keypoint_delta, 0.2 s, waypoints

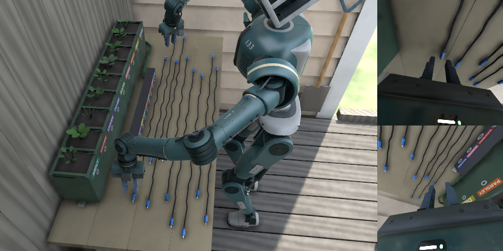R -98 925 1299, -12 98 15, -76 1 -65, 26. L -229 1088 611, -2 95 -31, 100 1 -4, 26. Base. Camera 1961, -1 76 65, 100 1 0

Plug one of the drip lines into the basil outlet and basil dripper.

R490541527506497507497497520 L500500500500499499500499499 B500500500
